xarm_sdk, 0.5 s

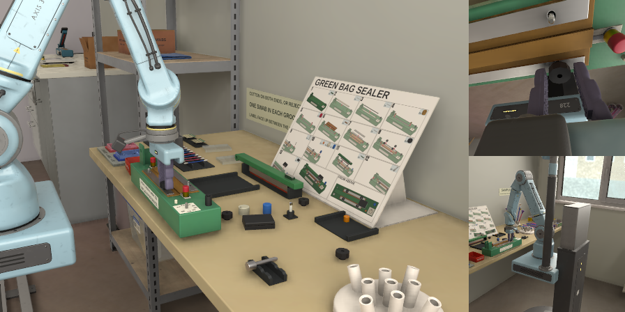R 389 -37 81, 0 0 -100, 0 -100 0, 30. Base. Camera 79 -977 417, 44 85 -28, 89 -46 0
arm.set_servo_cartesian([389.0, -37.4, 81.0, -179.8, -0.1, 0.3])
arm.set_gripper_position(352)
base.move(0.0, 0.0, 0.0)

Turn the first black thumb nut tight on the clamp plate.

arm.set_servo_cartesian([375.7, -45.4, 81.0, -179.9, 0.0, 66.6])
